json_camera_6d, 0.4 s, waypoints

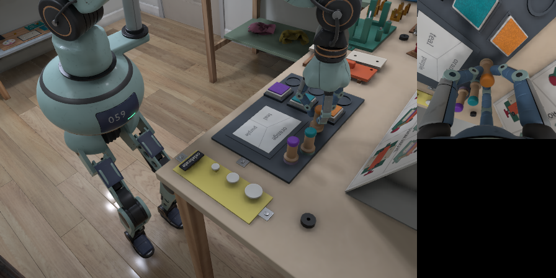R 256 -58 742, 9 72 69, 83 33 -45, 15, tips 0 -14 145, 14 8 145, -14 9 145. Base. Camera 541, -9 -72 -69
{"arm": {"position": [0.256, -0.058, 0.742], "rotation": [0.550, -0.610, 0.570, 0.830, 0.326, -0.453], "gripper": 0.015, "thumb": [0.000, -0.014, 0.145], "index": [0.014, 0.008, 0.145], "middle": [-0.014, 0.009, 0.145]}, "base": [0.000, 0.000, 0.000]}

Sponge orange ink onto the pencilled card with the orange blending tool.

{"arm": {"position": [0.273, -0.097, 0.740], "rotation": [0.550, -0.611, 0.570, 0.830, 0.325, -0.453], "gripper": 0.015, "thumb": [0.000, 0.008, 0.130], "index": [-0.016, -0.009, 0.123], "middle": [0.016, -0.009, 0.122]}, "base": [0.000, 0.000, 0.000]}
